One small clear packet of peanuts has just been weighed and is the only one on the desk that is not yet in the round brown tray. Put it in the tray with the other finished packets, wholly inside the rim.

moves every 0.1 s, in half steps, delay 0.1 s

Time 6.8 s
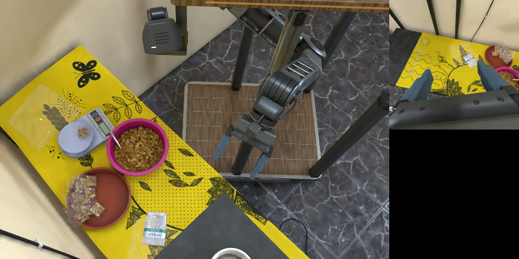C566 R533734323458568440412485544094e595748420

R501496501
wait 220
R504498504500500500484
R519498504501502499500
R537500504501504496500
R563502509500506494500
R584506516501508493500
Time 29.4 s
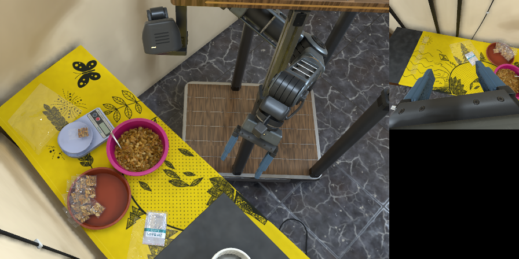C566 R538734324458569441412486546082e597747422

R600510519500506494500e501528531
R603516522497504494500e478560521
R600524528496500496500e470570521
R600528533493496496500e479560535
R595534539491492497500e473564541
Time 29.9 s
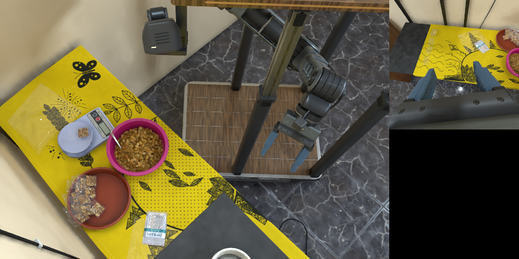C566 R565739329460569441413492549078e595757430

R591536546491488497500e457574531
R585540552490484499500e444580527
R578542557489482500500e437578529
R570544566489478500500e433574531
R565546571489476500500e429572532
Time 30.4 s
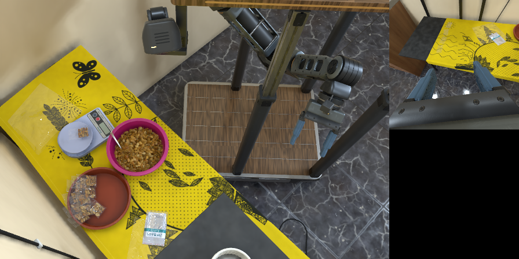C566 R589750343469563429407497538078e583777439

R556544577490476502500e427566531
R550542585492474500500e426558532
R541542591493472499500e423554535
R534542592493474499500e423548535
R526540593493474499500e423544532
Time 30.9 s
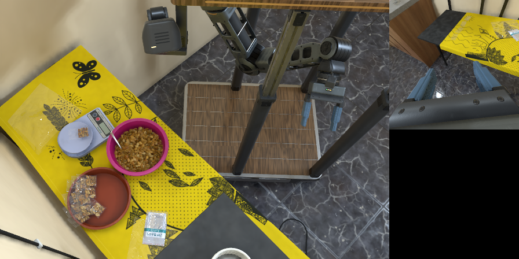C566 R603762366488556418401500515078e563795448

R520540596494474500500e419538528
R513540597494476500500e417532524
R508540597494476500500e417528527
R499542598497478500500e418524532
R492542596497480500500e418520538
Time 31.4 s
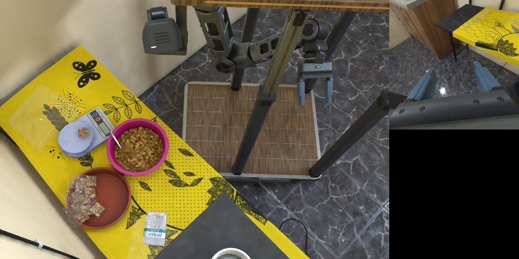C566 R607774392508551414400500491078e541805457

R483546594499482501500
R475548589499486501500
R462550582499492501500e408504575
R450554574499496501500e404494594
R434558564500504503500e400484601
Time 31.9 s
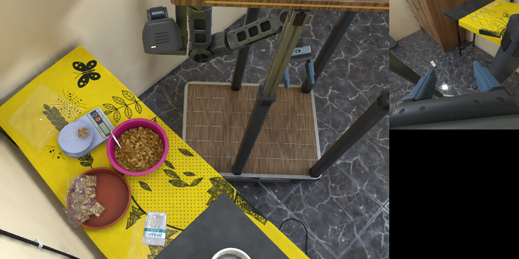C566 R599787416518549415402499479078e517808471

R425558551500510503500e404474597
R416556531500518503500e415468591
R407554517500524503500e426464576
R402548502500530503500e440466559
R399544491500532503500e451470547
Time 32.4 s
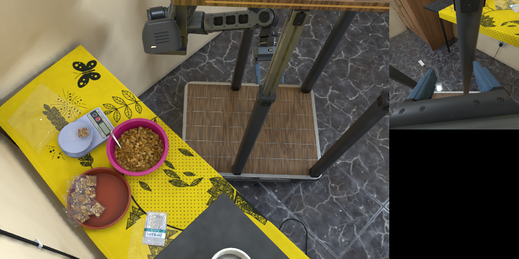C566 R576803426504550414400497493078e492801496

R399536479500534503500e466474539
R400528472499536501500e479478535
R403520466497538503500e490484529
R405512461497536503500e499490521
R408504455497536500500e510496515
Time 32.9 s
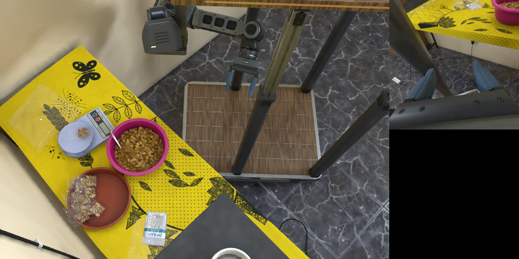C566 R548812419475549416404496526078e483794507

R413496452496536502500e519502509
R415486448496536502500e527508501
R415480445494536500500e532514492
R416474443493536502500e538520483
R419470443493536502500e543524475
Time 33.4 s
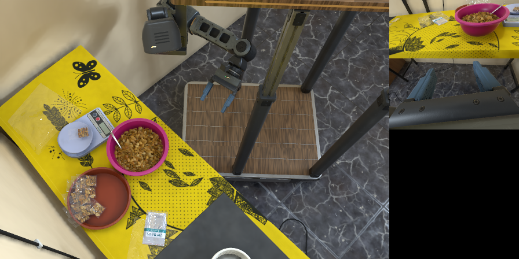C566 R523810405448545427418498557078e488795509

R419464443494534500500e547526464
R417462445494534500500e547530453
R416460446494536500500e548530443
R416458449494536497500e549528433
R416458455497534494500e544526429
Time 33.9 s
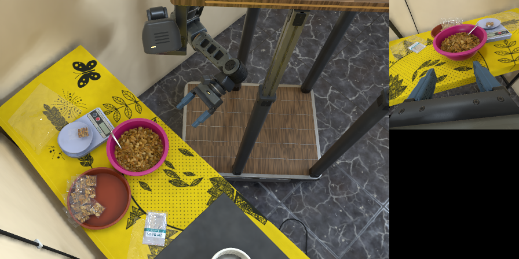C566 R499800390426542447442502581078e501802498

R415460462497534492500e540524422
R413460468497534492500e537520417
R411462472498532490500e530514413
R407466479498532487500
R405470485497532486500
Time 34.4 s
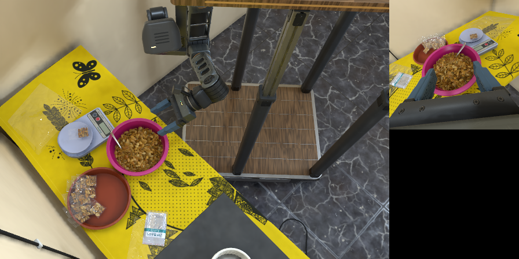C566 R474791380417548471471508595078e511808476

R401476489498530484500
R399484493498528484500
R400492499500524486500
R401502503501520484500
R401514506502514486500
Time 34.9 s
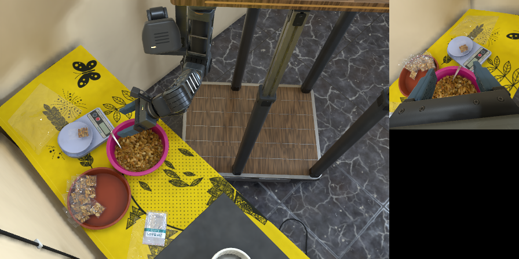C566 R445787378420560493499511599078e513807452

R403524510504510487500e486490457
R408536513504506487500e486492468
R414548513505500489500
R420558515507496490500
R431562515507494490500
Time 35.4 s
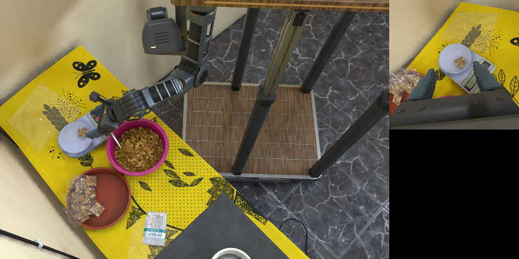C566 R419798382429570501507505600078e508805441

R447558513505494491500
R461550510504494493500
R476536508504494496500
R487524505503494497500
R494510503
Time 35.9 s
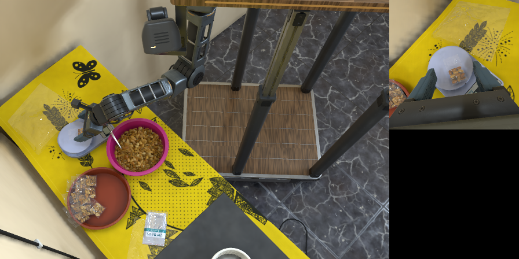C566 R407812384434575501502500600078e504804440

hold
hold
hold
hold
hold
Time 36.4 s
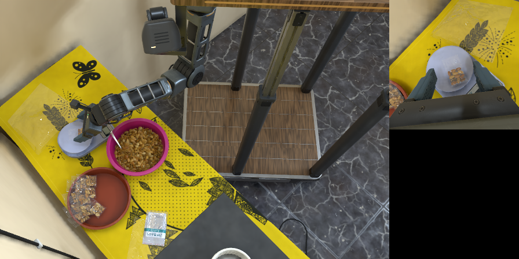C566 R406813384434575501501500600078e504805441

R504494501
hold
hold
hold
hold
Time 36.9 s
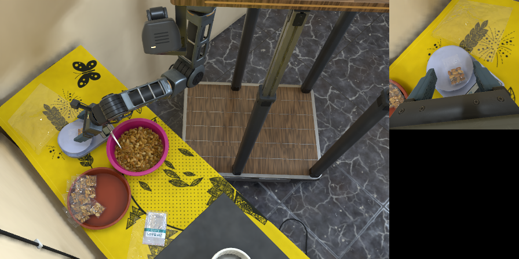C566 R406812384434575501501500600078e504805441

hold
hold
hold
hold
hold
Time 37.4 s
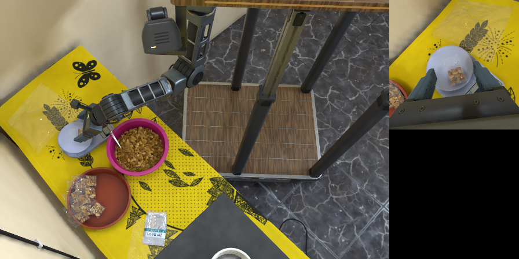C566 R406812384434575501501500600078e504805441

hold
hold
hold
hold
hold
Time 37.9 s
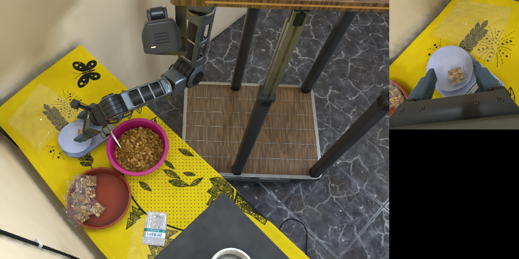C566 R406812384434575501501500600078e504805441

hold
hold
hold
hold
hold
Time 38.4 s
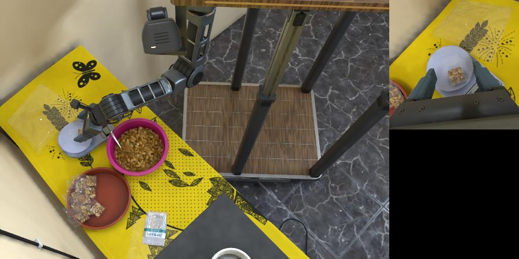C566 R406812384434575501501500600078e504805441

hold
hold
hold
hold
hold
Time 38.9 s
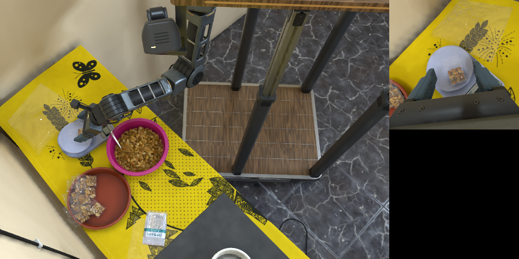C566 R406812384434575501501500600078e504805441

hold
hold
hold
hold
hold
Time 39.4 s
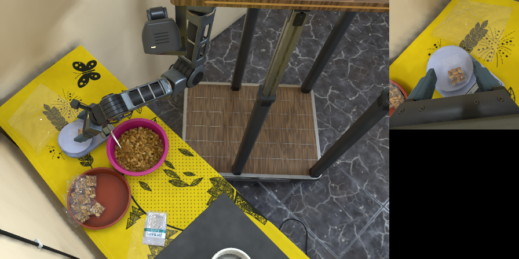C566 R406812384434575501501500600078e504805441

hold
hold
hold
hold
hold
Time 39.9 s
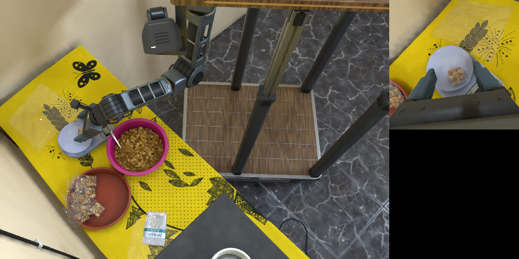C566 R406812384434575501501500600078e504805441

hold
hold
hold
hold
hold
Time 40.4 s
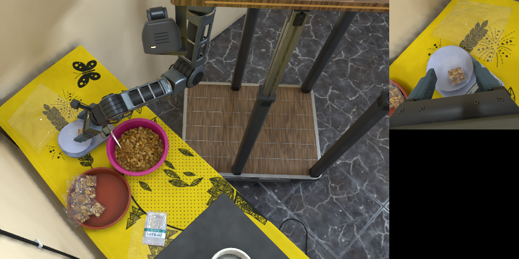C566 R406812384434575501501500600078e504805441

hold
hold
hold
hold
hold
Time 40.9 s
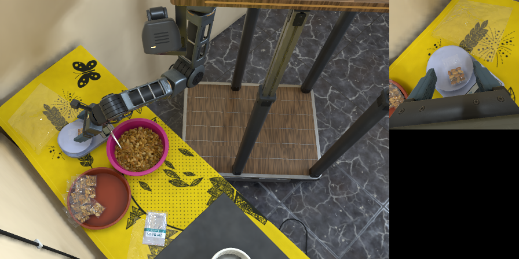C566 R406812384434575501501500600078e504805441

hold
hold
hold
hold
hold
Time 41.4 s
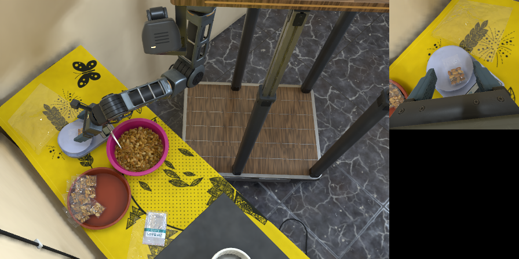C566 R406812384434575501501500600078e504805441

hold
hold
hold
hold
hold
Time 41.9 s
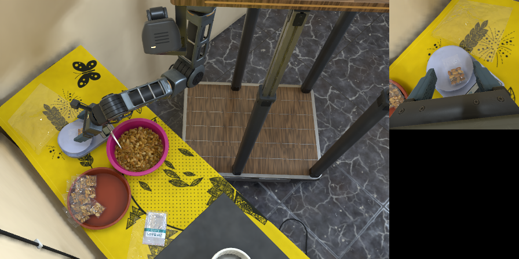C566 R406812384434575501501500600078e504805441

hold
hold
hold
hold
hold
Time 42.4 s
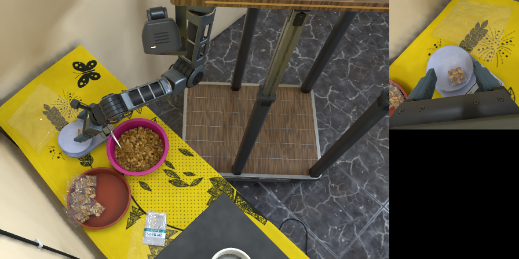C566 R406812384434575501501500600078e504805441

hold
hold
hold
hold
hold
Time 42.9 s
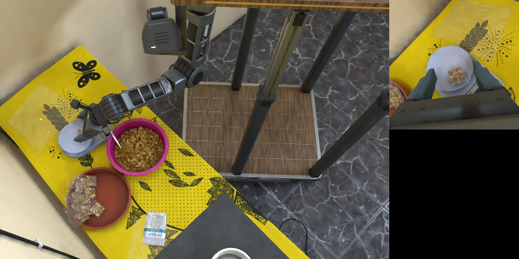C566 R406812384434575501501500600078e504805441

hold
hold
hold
hold
hold
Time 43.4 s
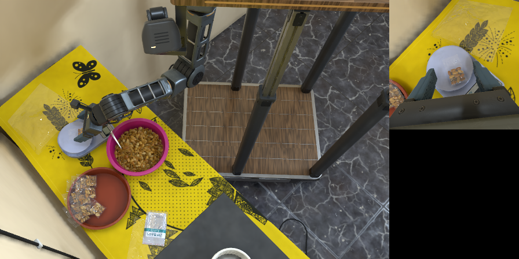C566 R406812384434575501501500600078e504805441

hold
hold
hold
hold
hold
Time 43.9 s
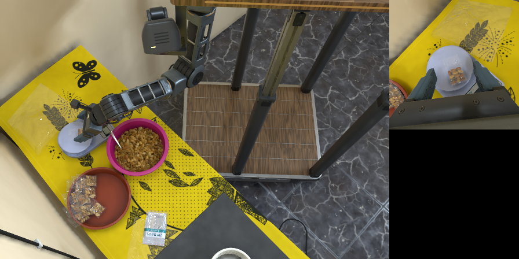C566 R406812384434575501501500600078e504805441

hold
hold
hold
hold
hold
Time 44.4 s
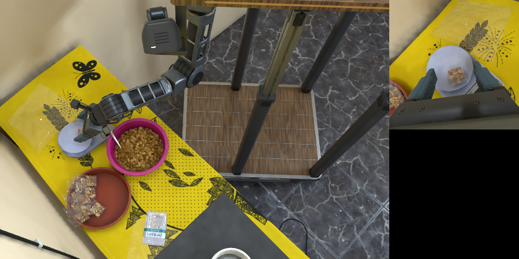C566 R406812384434575501501500600078e504805441

hold
hold
hold
hold
hold
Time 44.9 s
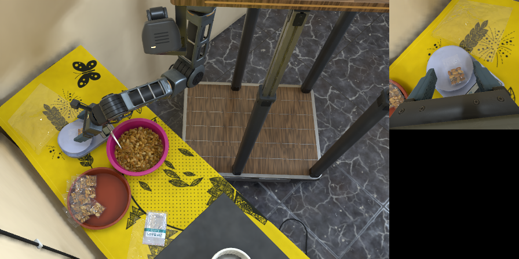C566 R406812384434575501501500600078e504805441

hold
hold
hold
hold
hold
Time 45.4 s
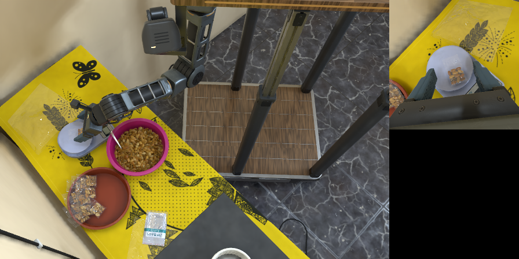C566 R406812384434575501501500600078e504805441

hold
hold
hold
hold
hold
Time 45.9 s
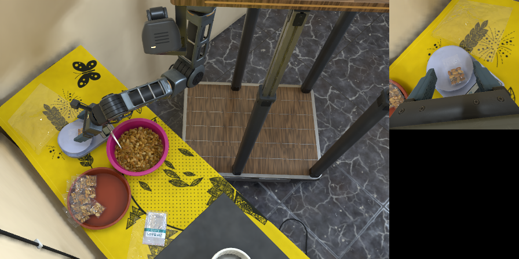C566 R406812384434575501501500600078e504805441

hold
hold
hold
hold
hold
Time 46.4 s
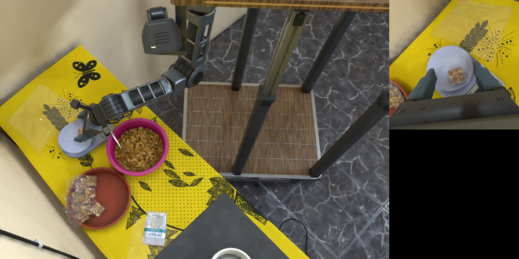C566 R406812384434575501501500600078e504805441

hold
hold
hold
hold
hold
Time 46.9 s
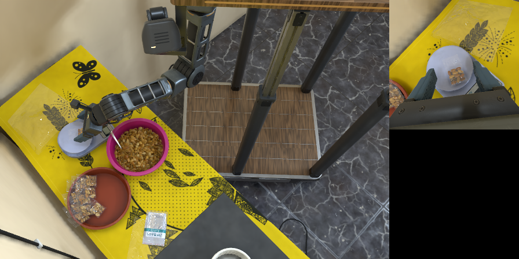C566 R406812384434575501501500600078e504805441

R501496501500500500486
R499500501
R497504503
R497506503
R497506503
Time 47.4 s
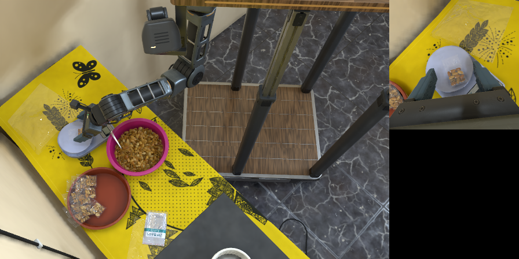C566 R406813385434575501501500600073e504805441

R497506503
R497506503
R497506503
R499506501
R501506501
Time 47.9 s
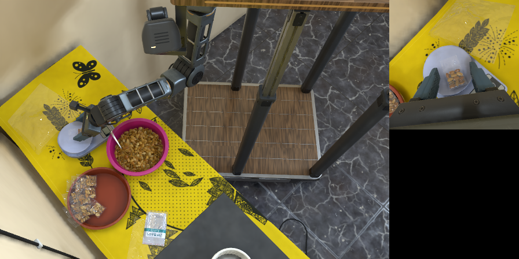C566 R404816385434575501501500600064e504805442

R503506500
R503506500
R503506500
R501504501
R501502501
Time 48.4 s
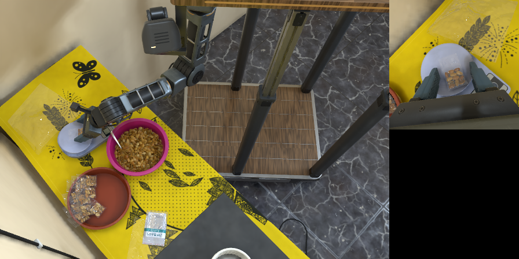C566 R405819385434576501501500600064e504805443

R501502501
R501502501
R501502501
R501496501
hold
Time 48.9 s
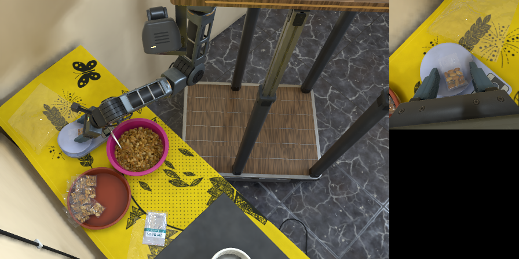C566 R404819385434575500501500600064e505805443

hold
hold
hold
hold
hold
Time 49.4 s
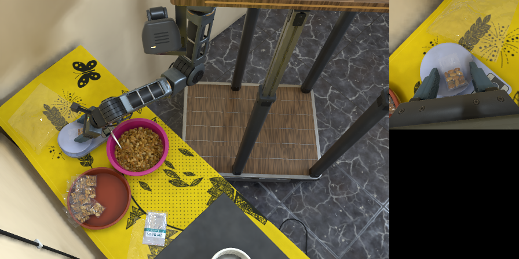C566 R404819385434576501501500600064e504805443

hold
hold
hold
hold
R503496500500500500460
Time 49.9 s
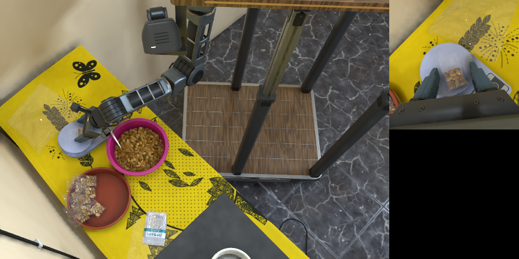C566 R404819385434576501501500600064e504805443

R503496500500500500460
R501496501500500500460
R501496501500500500460
R501496501500500500460
R501498501500500500468
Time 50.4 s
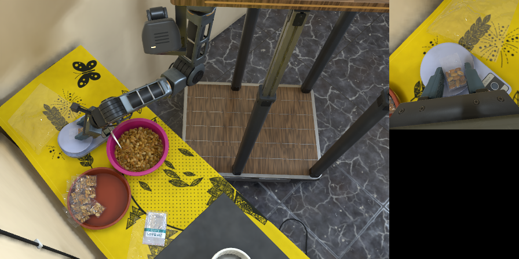C566 R405819385435576501501500600040e504805443

hold
hold
R501496501
hold
hold
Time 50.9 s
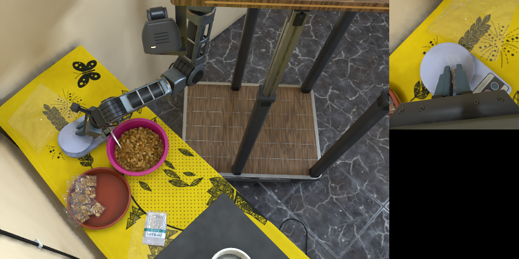C566 R405819385435576501501500600012e504805443

hold
hold
hold
hold
hold
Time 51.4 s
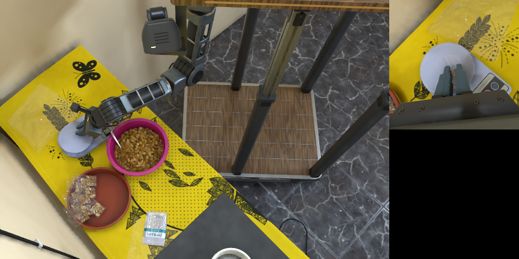C566 R405819385435576501501500600012e504805443

hold
hold
hold
hold
hold
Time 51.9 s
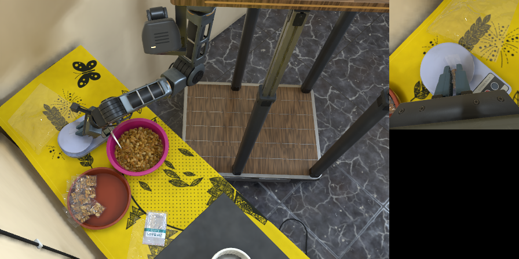C566 R405819385435576501501500600012e504805443

hold
hold
hold
hold
hold
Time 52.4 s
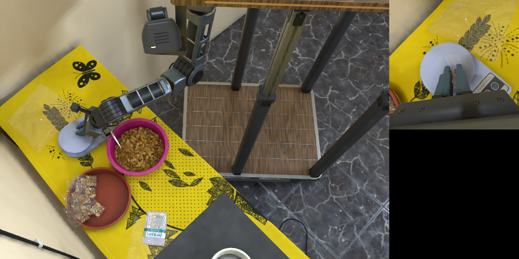C566 R405819385435576501501500600012e504805443

hold
hold
hold
hold
hold
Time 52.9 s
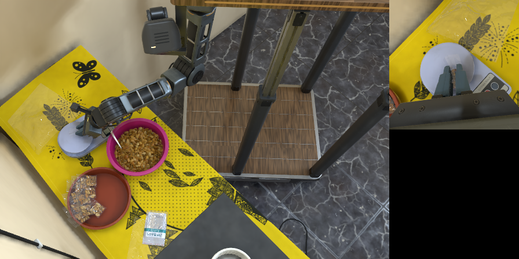C566 R405819385435576501501500600012e504805443

hold
hold
hold
hold
hold
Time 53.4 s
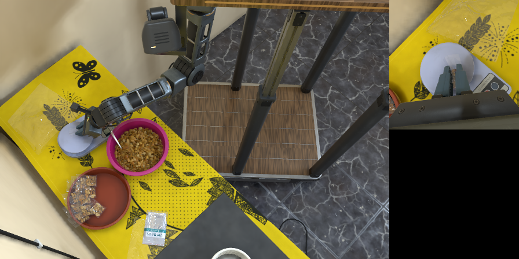C566 R405819385435576501501500600012e504805443

hold
hold
hold
hold
hold
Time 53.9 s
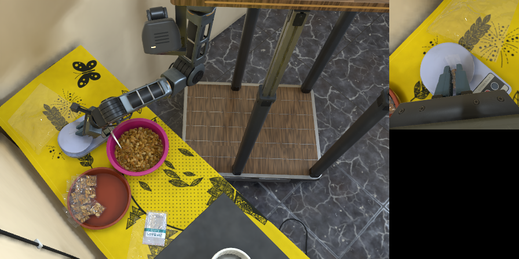C566 R405819385435576501501500600012e504805443

hold
hold
hold
hold
hold
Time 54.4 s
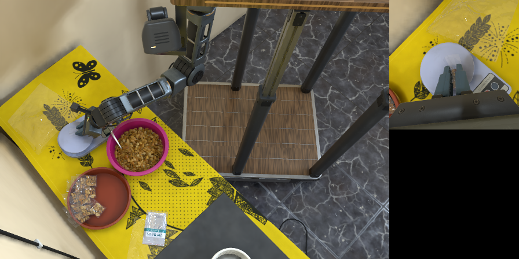C566 R405819385435576501501500600012e504805443

hold
hold
hold
hold
hold
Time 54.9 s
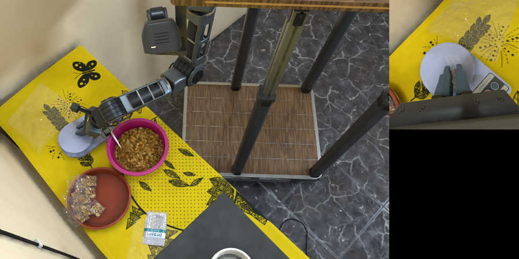C566 R405819385435576501501500600012e504805443

R501486501
R501474501
R501458499
R501446501
R501450501
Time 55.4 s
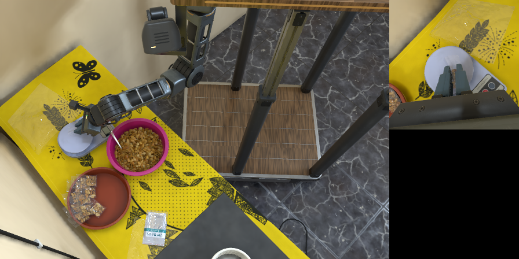C566 R405813385435576501501500600012e504805441

R501464501
R501478501
hold
hold
hold
